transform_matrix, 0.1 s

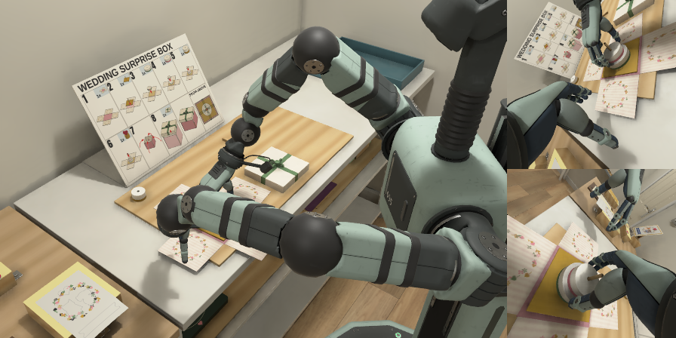R 499 -180 54, 1 -1 -100, 82 58 0, 66, tips 13 0 104, 20 79 105, 5 78 105, -8 34 55. L 577 -28 92, 0 0 -100, -25 97 0, 81, tips 13 10 103, 18 -89 104, 3 -89 105, -11 -90 102. Base. Camera 468 718 880, -5 -78 -62, -100 6 1
right matrix: -0.575 0.818 0.009 0.499 0.818 0.575 -0.014 -0.180 -0.017 -0.001 -1.000 0.054; gripper: 0.066; thumb: 0.013 0.000 0.104; index: 0.020 0.079 0.105; middle: 0.005 0.078 0.105; ring: -0.008 0.034 0.055
left matrix: -0.968 -0.250 0.004 0.577 -0.250 0.968 0.001 -0.028 -0.004 0.000 -1.000 0.092; gripper: 0.081; thumb: 0.013 0.010 0.103; index: 0.018 -0.089 0.104; middle: 0.003 -0.089 0.105; ring: -0.011 -0.090 0.102
base: 0.000 0.000 0.000

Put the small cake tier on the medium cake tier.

right matrix: -0.575 0.818 0.009 0.499 0.818 0.575 -0.014 -0.180 -0.017 -0.001 -1.000 0.064
